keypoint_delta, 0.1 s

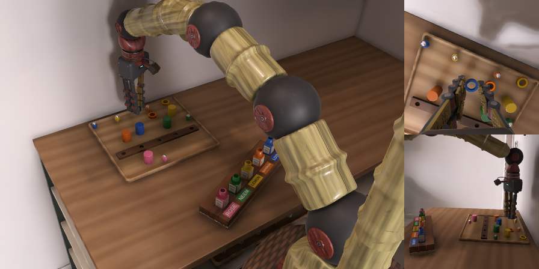R -178 802 1089, 0 100 1, 53 0 85, 25. Base. Camera 878, 3 65 76, 100 -4 0

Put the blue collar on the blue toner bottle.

R549484481503500503498500495 B500500500
